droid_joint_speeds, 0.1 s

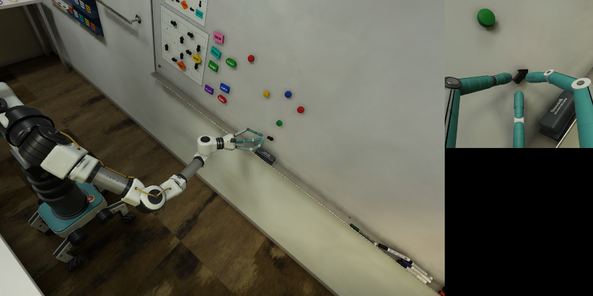R joints 42 56 -41 74 -40 -46 -104, 801 -656 976, 80 -60 6, -26 -43 -86, 24, tips 0 -18 199, 16 9 199, -16 9 200. Torso joints 255. Base. Camera 22 -830 1819, 55 26 -79, 63 -76 19

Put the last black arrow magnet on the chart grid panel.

[0.00, 0.00, 0.01, 0.00, 0.00, 0.00, -0.01, 0.86, 0.000, 0.000, 0.000, 0.000, 0.000, 0.000, 0.000, 0.000, 0.000, 0.000, 0.000, 0.000, 0.00]
